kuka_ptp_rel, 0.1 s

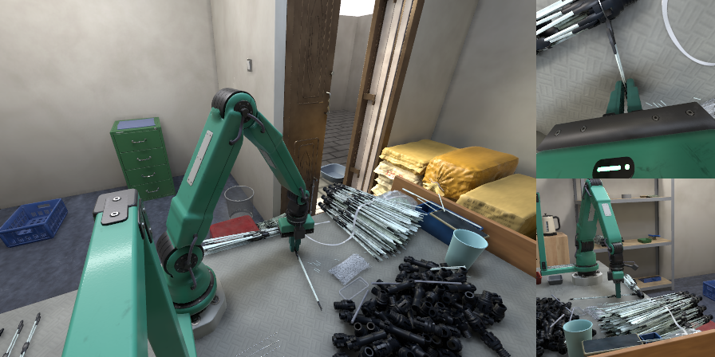R joints -10 24 126 31 -67, 355 63 22, 0 0 -100, 98 -22 0, 7. Camera 19 -437 615, 37 80 -47, 91 -42 0

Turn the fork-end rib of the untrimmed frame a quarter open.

PTP_REL {A1 -0.02, A2 0.04, A3 -0.08, A4 0.04, A5 -0.34}
GRIP(4.4)
